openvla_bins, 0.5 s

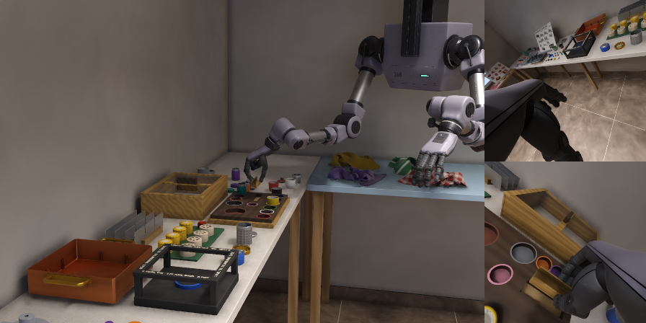R 53 67 2257, 0 98 20, -97 -5 22, 20, tips 15 27 124, 22 62 126, 5 61 126, -12 42 56, -28 39 51. L 536 50 1656, 0 98 20, 77 -13 63, 96, tips 15 12 123, 26 -105 124, 5 -106 125, -16 -106 122, -40 -102 103. Base. Camera 628, 0 -98 -20

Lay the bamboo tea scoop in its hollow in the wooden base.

128 155 133 128 128 128 14 128 128 128 128 128 128 128 128 128 128 128 128 128 128 128 128 128 128 128 128 128 255 128 128 128 128 128 128 128 128 128 128 128 128 128 128 128 128 128 128
